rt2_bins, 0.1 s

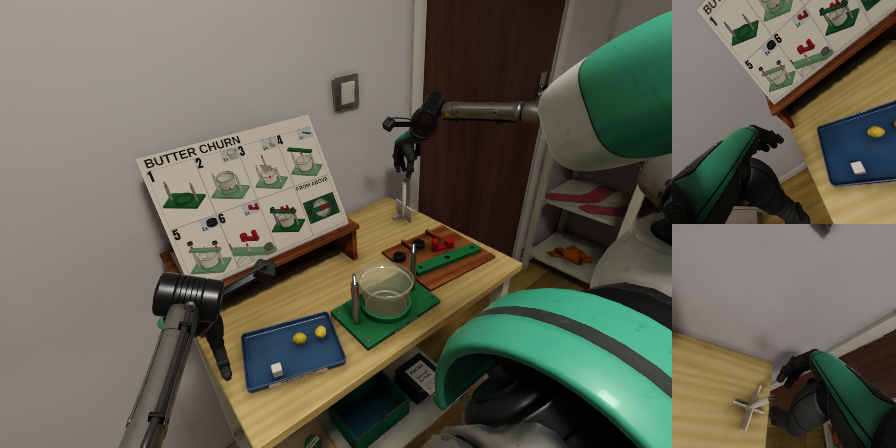R 721 -311 158, 0 1 -100, 94 -35 0, 34, tips 15 23 124, 24 72 126, 7 71 125, -10 40 66, -21 39 59. L 491 357 125, 0 0 -100, -100 -1 0, 96, tips 15 12 123, 21 -106 124, 4 -106 125, -13 -107 122, -28 -104 102. Base. Camera 16 407 601, 71 -47 -52, -59 -80 -8

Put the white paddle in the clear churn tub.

0 128 128 128 128 128 128 166 128 128 128 128 128 128 128 128 128 128 128 128 128 128 128 128 128 128 128 128 128 0 128 128 128 128 128 128 128 128 128 128 128 128 128 128 128 128 128 128
